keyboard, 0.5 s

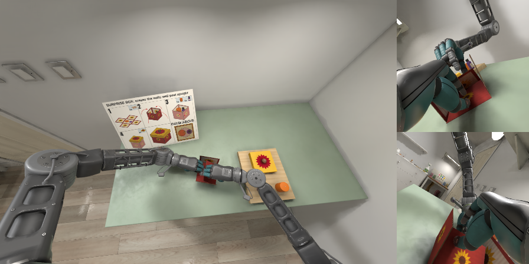R 35 662 115, -59 80 12, -78 -61 15, 18, tips 15 24 124, 15 70 125, 6 43 74, -10 40 66. L 12 711 143, 60 78 -14, -77 62 14, 1, tips 16 -36 124, 16 -61 126, 6 -43 74, -10 -41 66. Base. Head 0 62. Camera 734, 0 88 47, 100 0 0

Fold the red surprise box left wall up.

R> d32 r22 s7 x1 thumb -1 0 1 L> z23
